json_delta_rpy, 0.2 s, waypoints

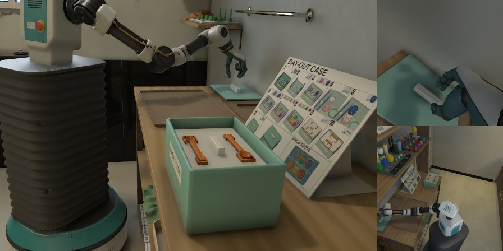R 578 -570 879, 1 1 -100, 74 -67 0, 36, tips 15 22 124, 24 73 126, 6 72 126, -10 40 66, -21 39 59. Base. Camera -916 -1198 1186, 81 47 -34, 52 -85 4

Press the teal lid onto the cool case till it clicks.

{"arm": {"position": {"x": 10.9, "y": -7.6, "z": -15.0}, "rotation": {"roll": -0.4, "pitch": 0.4, "yaw": -4.7}, "grip": 0.38, "thumb": {"thumb_x": 0.1, "thumb_y": -0.2, "thumb_z": 0.0}, "index": {"index_x": 0.0, "index_y": -0.7, "index_z": 0.0}, "middle": {"middle_x": 0.0, "middle_y": -0.2, "middle_z": 0.1}, "ring": {"ring_x": 0.0, "ring_y": 0.1, "ring_z": -0.3}, "little": {"little_x": 0.3, "little_y": 0.0, "little_z": 0.0}}, "base": {"forward": 0.0, "left": 0.1, "turn_left": 0.0}}
